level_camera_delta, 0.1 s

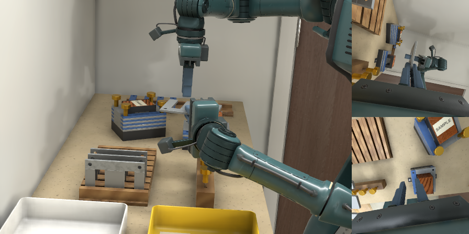R 45 394 1377, -1 100 -1, -4 1 100, 24. L 49 385 1176, -23 0 97, -1 -100 0, 5. Base. Camera 553, 2 32 95, 100 -5 0

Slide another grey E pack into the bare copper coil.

R500479461501470500500 L500500500500500500495 B500500500
